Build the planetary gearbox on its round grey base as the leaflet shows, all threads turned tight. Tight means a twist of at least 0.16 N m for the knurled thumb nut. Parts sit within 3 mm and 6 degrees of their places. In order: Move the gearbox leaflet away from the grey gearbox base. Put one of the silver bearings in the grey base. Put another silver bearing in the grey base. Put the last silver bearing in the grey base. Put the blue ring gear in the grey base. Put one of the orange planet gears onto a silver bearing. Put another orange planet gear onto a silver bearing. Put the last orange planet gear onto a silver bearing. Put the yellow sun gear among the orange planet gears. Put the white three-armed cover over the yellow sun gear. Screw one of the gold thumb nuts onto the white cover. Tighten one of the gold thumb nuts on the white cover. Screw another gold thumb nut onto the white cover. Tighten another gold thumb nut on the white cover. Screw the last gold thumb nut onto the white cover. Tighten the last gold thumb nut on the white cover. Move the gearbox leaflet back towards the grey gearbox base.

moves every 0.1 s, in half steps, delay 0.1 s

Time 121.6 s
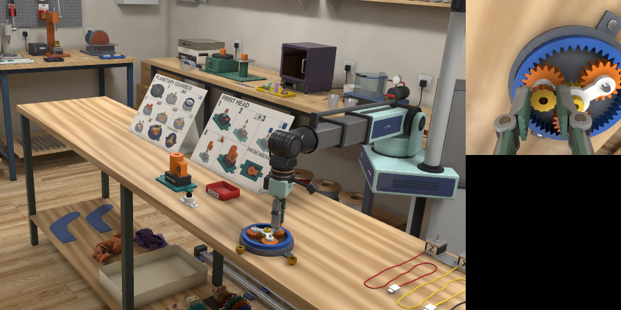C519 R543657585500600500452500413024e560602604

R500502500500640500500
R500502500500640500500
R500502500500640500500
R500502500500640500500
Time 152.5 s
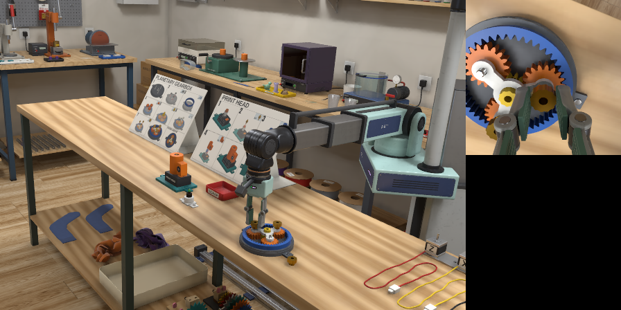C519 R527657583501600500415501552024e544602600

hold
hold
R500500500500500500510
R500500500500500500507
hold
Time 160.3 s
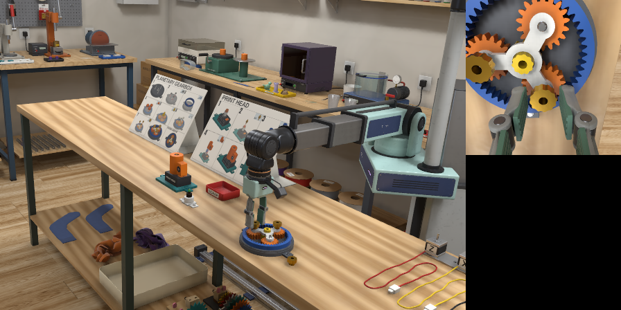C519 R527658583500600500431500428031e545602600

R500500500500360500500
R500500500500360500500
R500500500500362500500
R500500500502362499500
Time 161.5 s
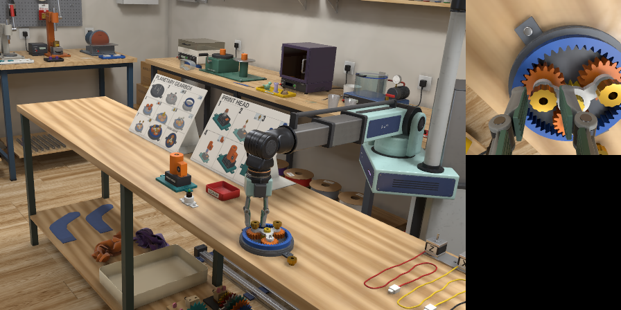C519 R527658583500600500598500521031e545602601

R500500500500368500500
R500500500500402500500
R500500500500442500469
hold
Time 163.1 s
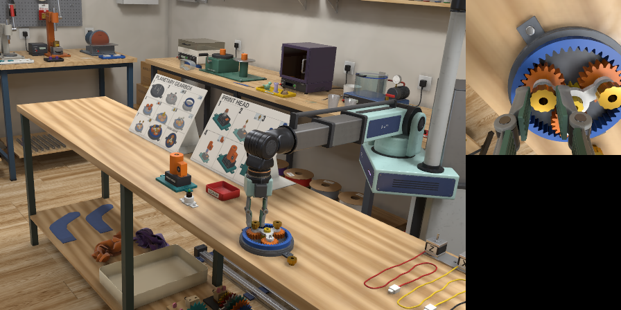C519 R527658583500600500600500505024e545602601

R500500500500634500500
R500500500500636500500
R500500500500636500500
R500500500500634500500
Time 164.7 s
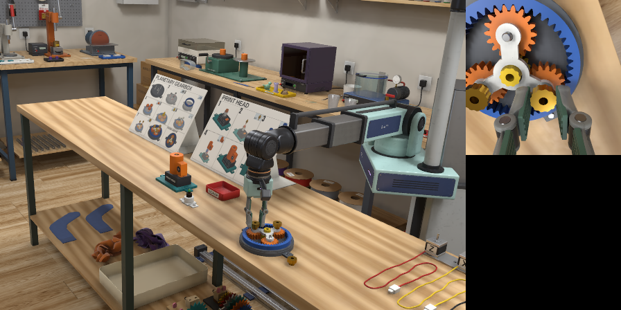C519 R527658583500600500401500484024e545602600

R500500500500566500500
R500500500500548500500
hold
hold
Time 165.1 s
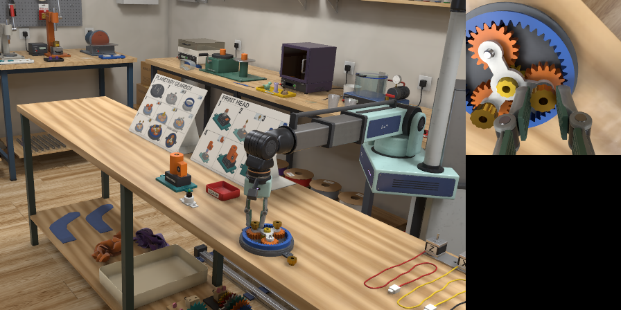C519 R527658583500600500402500517024e545602600

hold
hold
R500500500500502500510
R500500500500502500507
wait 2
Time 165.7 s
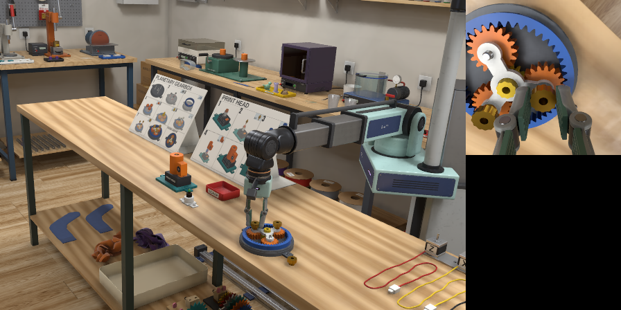C519 R527658583500600500402500519026e545602600

hold
hold
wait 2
R502478499500498500500
R502460496500490500500
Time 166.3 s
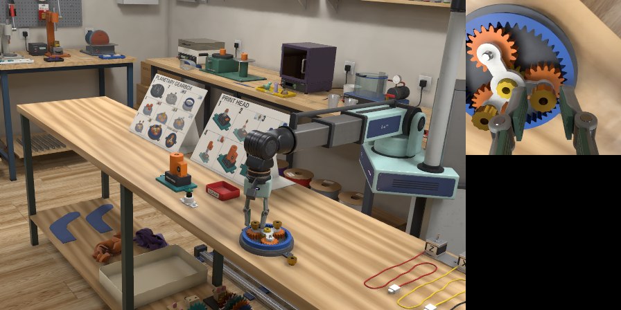C519 R527658583500600500402500520031e545602600

R509460489500468500500
R516480478500442500500
R525494467500414500500
R531498460500392500500
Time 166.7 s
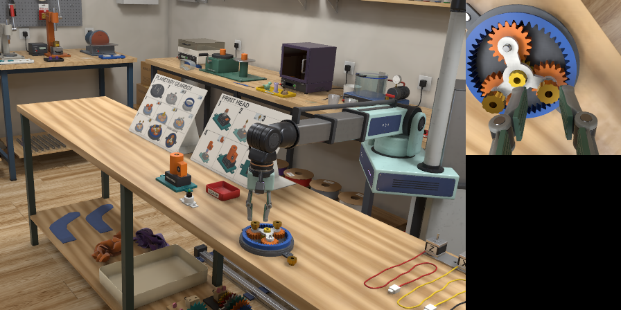C519 R529652580500600500400500497031e546597599

R533500456500380500500
R535500453500376500500
R535500453500376500500
R536500454500376500507
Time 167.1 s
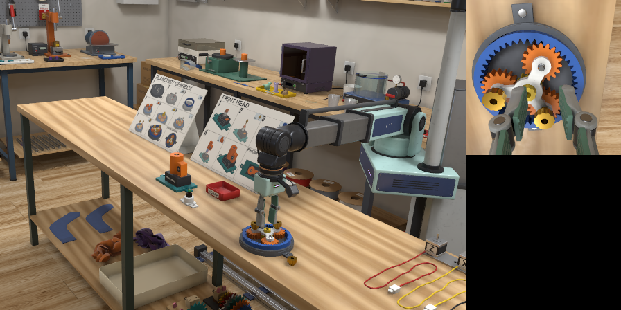C519 R535652573500600500427500431031e551597592

R536500454500374500500
R534500455500374500500
R535500453500374500500
R534500455500376500500
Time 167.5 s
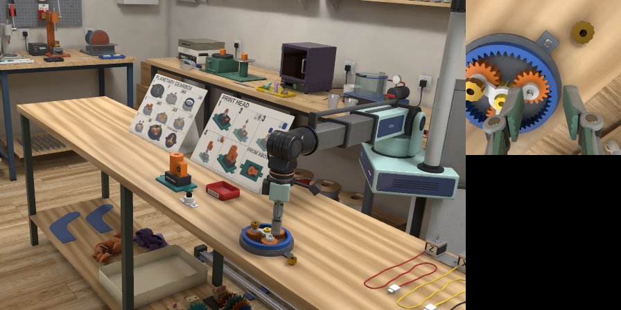C519 R541652564499600500495500400038e556597585

R536500454502374499500
R534502455502376499500
R533512456500384500500
R529526462499398498500
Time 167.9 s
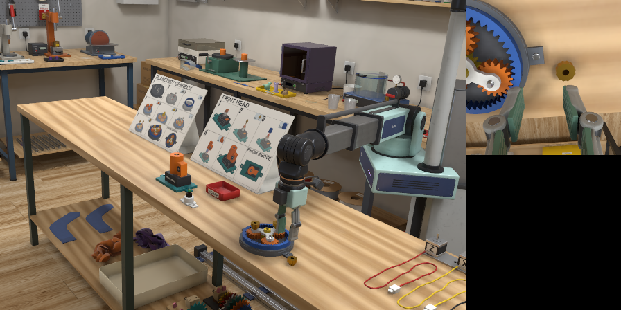C519 R547652556500600501566501424038e561597577

R520542473500426500500
R513548483500454500500
R507538493500478500500
hold
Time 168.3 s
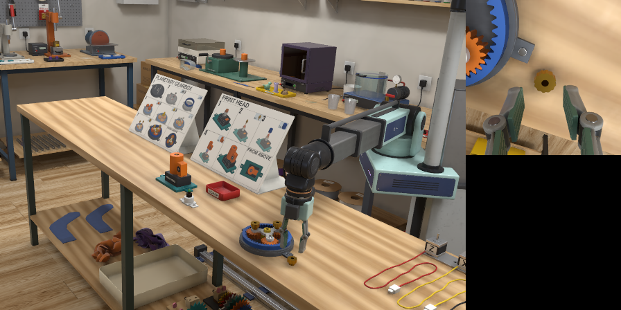C519 R551659552500600500591501459038e565602573

hold
hold
R500514500
R500528500
R502538499
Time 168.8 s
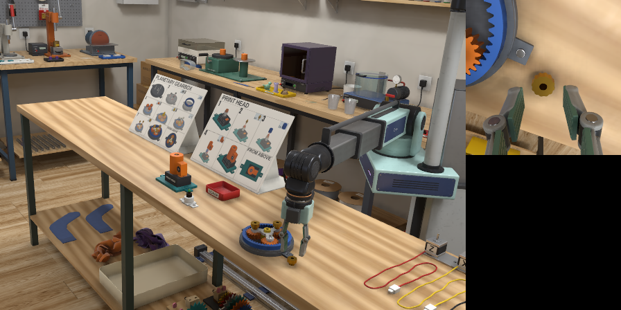C519 R551662552500600500592500460038e565606572

R502534499
R500522500
hold
hold
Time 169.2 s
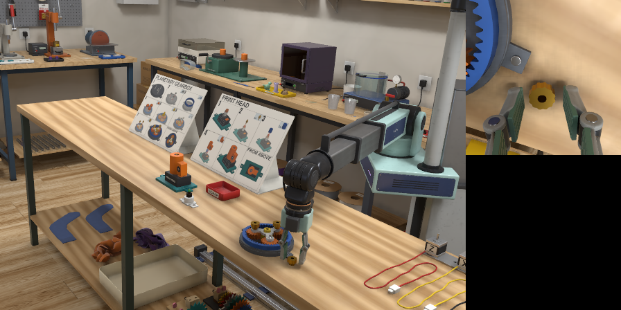C519 R551667552500600500592500460038e565610572

R500500500500498500462
hold
hold
hold
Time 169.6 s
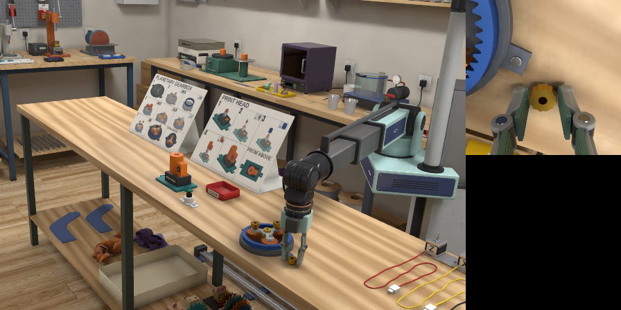C519 R551667552500600500592500461025e565610572

hold
hold
R500486500
R500470500500498500500
R498440504500488500500
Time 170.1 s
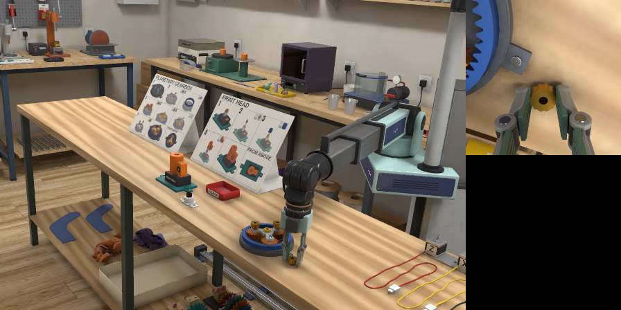C519 R551667552500600500592500461024e565610572

R494420509500470500500
R487422517500438500500
R482440523500408500500
R477468529500388500500
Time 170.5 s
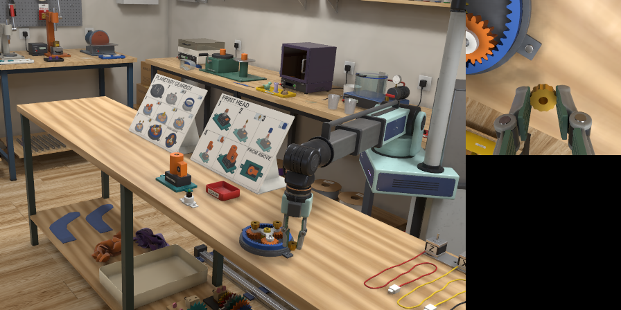C519 R550655553500600500597500477024e564600574

R476486532500378500500
R475496533500372500500
R475498533500370500500
R475500533500370500500
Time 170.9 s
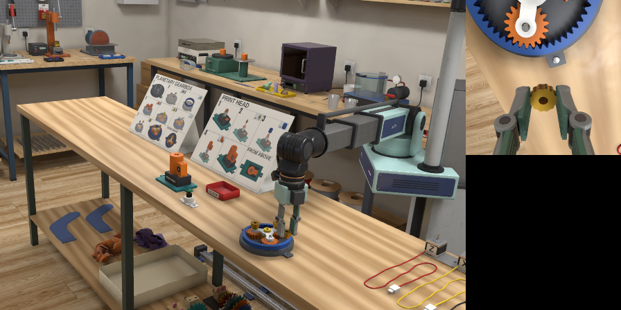C519 R546651558500600500588500547024e561596579

R474500536501372502500
R474500536501372502500
R475500533500372500500
R477504529500378500500
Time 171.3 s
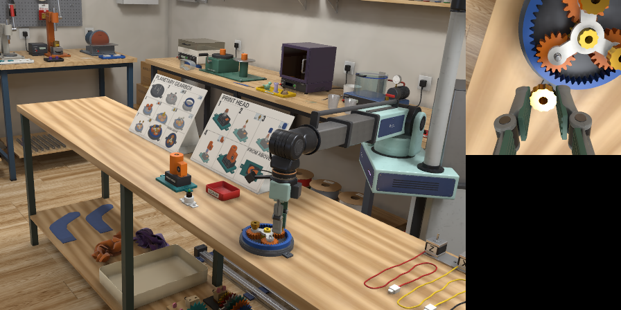C519 R541651564500600500529500596024e557596584

R478510528500392500500
R485518521500420500500
R492524513500450500500
R496520505500476500500
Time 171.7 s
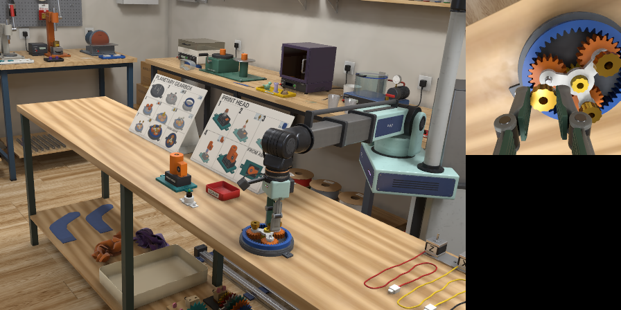C519 R538652569500600500464500593024e554597588

hold
R498502501
hold
hold
R501504502
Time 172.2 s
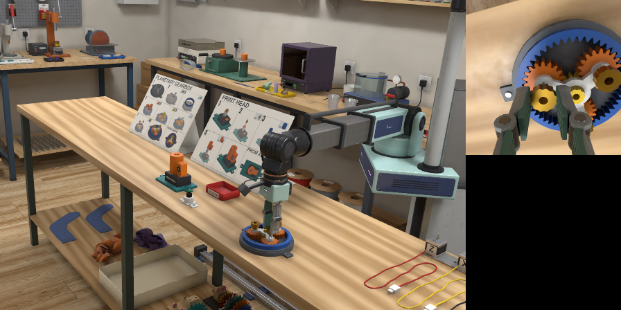C519 R537655570500600500454500589024e553599589

R501506502
R501508502
R500508500
R500508500
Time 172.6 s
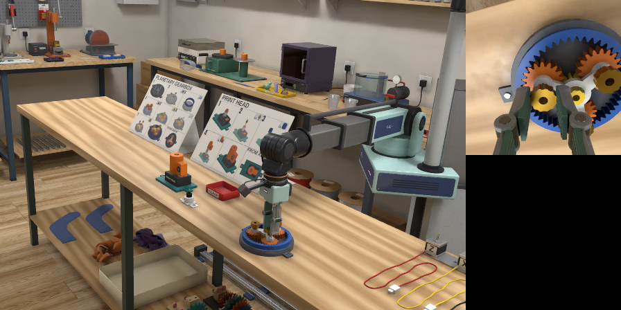C519 R537656570500600500454500589024e553600589

R500508500
hold
hold
R500502500500548500500
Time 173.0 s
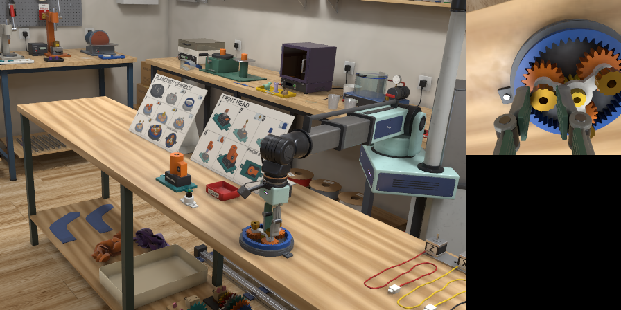C519 R537657570500600500454500589024e553601589

R500502500500596500500
R500502500500632500500
R500502500500642500500
R500502500500644500500
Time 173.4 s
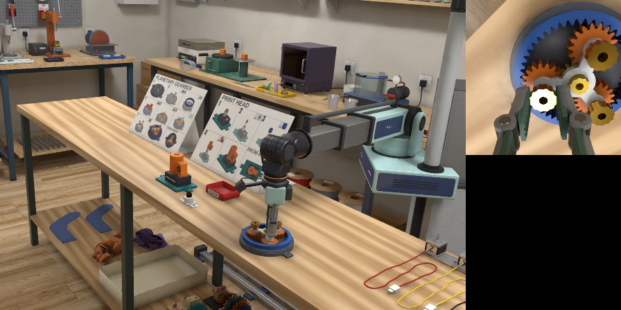C519 R537657570500600500519500598024e553601589

R500502500500644500500
R500502500500644500500
R500502500500644500500
R500502500500642500500
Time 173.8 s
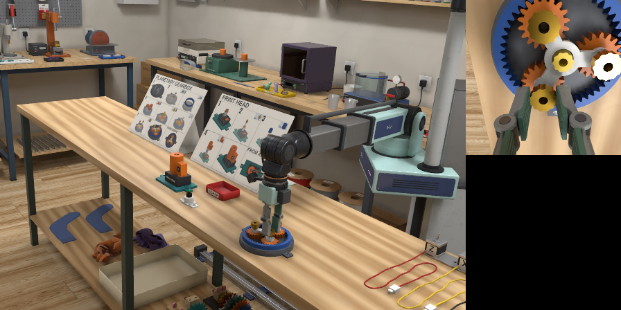C519 R537657570500600500582500558024e554601589

R501502502500642500500
R501502502500644500500
R501502502500644500500
R501502502500644500500
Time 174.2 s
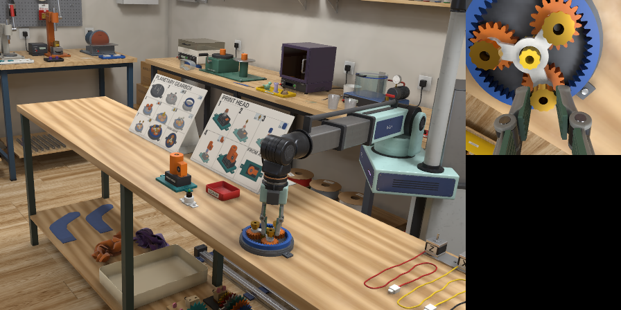C519 R537657570500600500597500474024e554601589

R501502502500642500500
R501502502500644500500
R501502502500644500500
R501502502500644500500
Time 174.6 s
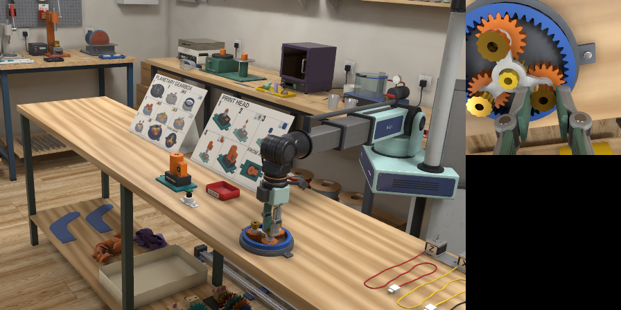C519 R537657570499600500542500409024e553601589

R501502502499642498500
R500500500499642498500
R500500500500644500500
R502500499500644500500
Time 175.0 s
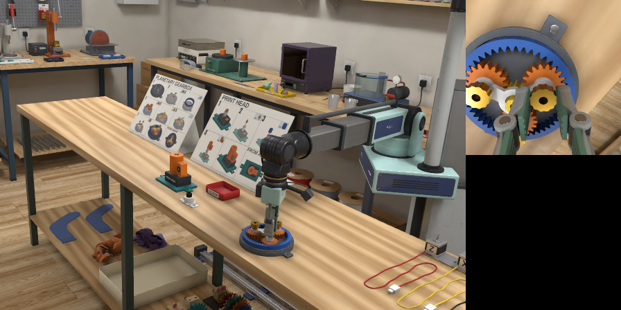C519 R537657570500600500458500409024e553601589

R502500499500644500500
R502500499500642500500
R500500500500642500500
R499500498500644500500
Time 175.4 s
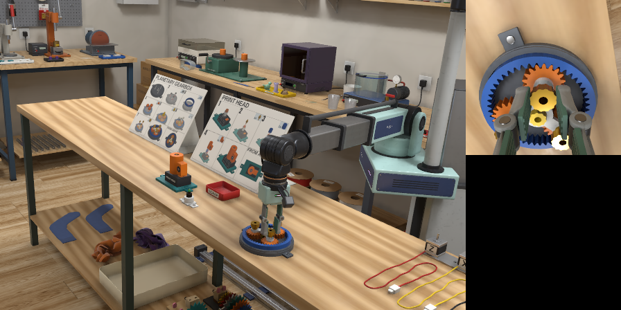C519 R537657570500600500403500474024e553601589

R499500498500636500500
R499500498500596500500
hold
hold
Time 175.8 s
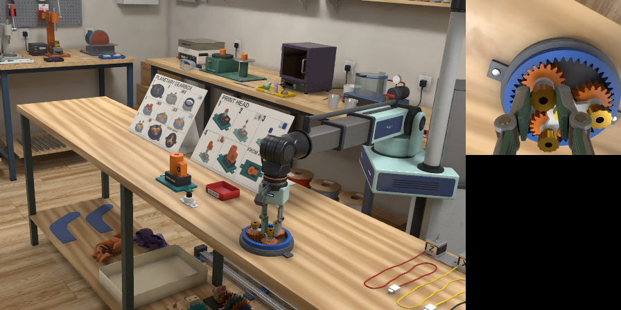C519 R537657570500600500410500544024e553601589

hold
hold
R499500498500500500510
R499500498500500500507
hold
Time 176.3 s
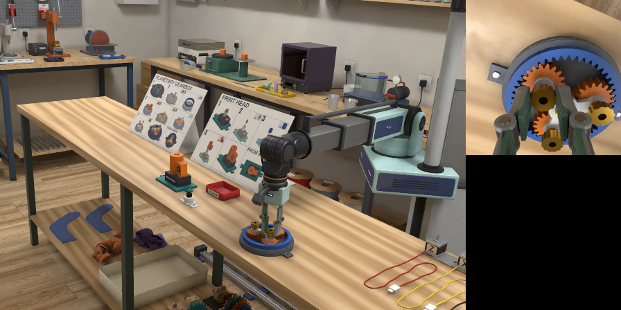C519 R537657570500600500412500548025e553601589

hold
R500500500500492500500
R500500500500452500500
R500500500500406500500
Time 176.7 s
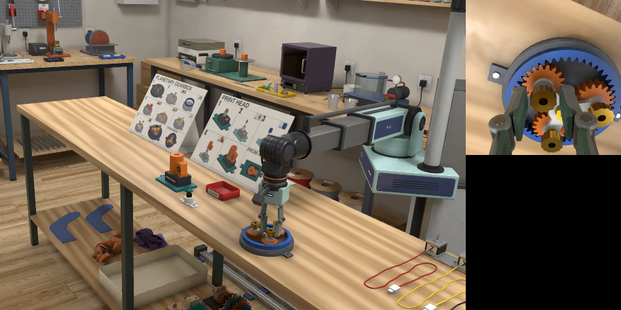C519 R537657570500600500411500545031e553601589

R500500500500372500500
R500500500500362500500
R500500500500360500500
R500500500500358500500
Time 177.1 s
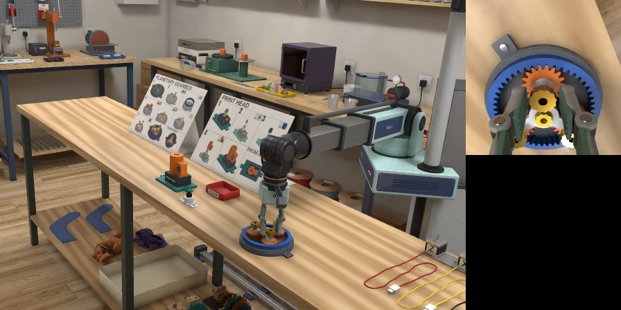C519 R537657570500600500404500472031e553601589

R500500500500358500500
R500500500500358500500
R500500500500360500500
R500500500500360500500
